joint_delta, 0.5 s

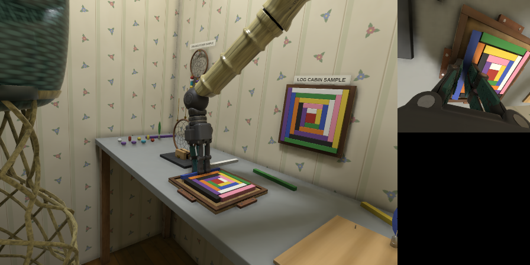R joints 101 40 34 122 -107 -59 -78, 508 -265 40, -9 -24 -97, -30 -92 26, 15. Torso joints 777. Camera -91 -620 289, 83 52 -18, 54 -84 8

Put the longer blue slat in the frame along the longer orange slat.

R498498496498496500503511
